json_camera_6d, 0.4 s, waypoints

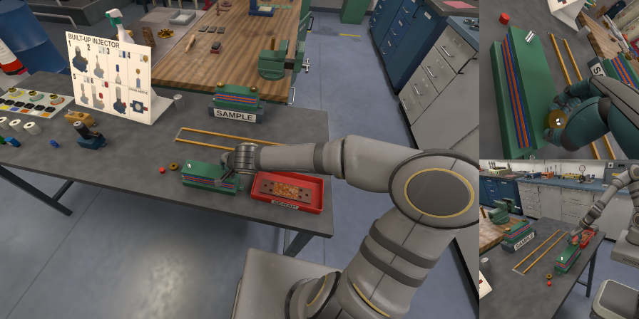R -36 45 672, 1 63 78, -42 -71 57, 21, tips 9 23 104, 21 53 104, 4 60 105. Base. Head 13 52. Camera 647, 0 -61 -79
{"arm": {"position": [-0.036, 0.045, 0.672], "rotation": [-0.907, 0.332, -0.259, -0.421, -0.706, 0.569], "gripper": 0.021, "thumb": [0.009, 0.023, 0.104], "index": [0.021, 0.053, 0.104], "middle": [0.004, 0.060, 0.105]}, "base": [0.000, 0.000, 0.000], "head": [0.230, 0.910]}

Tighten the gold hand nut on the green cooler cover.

{"arm": {"position": [-0.033, 0.042, 0.673], "rotation": [-0.995, 0.073, -0.062, -0.096, -0.788, 0.609], "gripper": 0.005, "thumb": [0.019, 0.059, 0.085], "index": [0.017, 0.037, 0.097], "middle": [0.004, 0.041, 0.098]}, "base": [0.000, 0.000, 0.000], "head": [0.233, 0.911]}
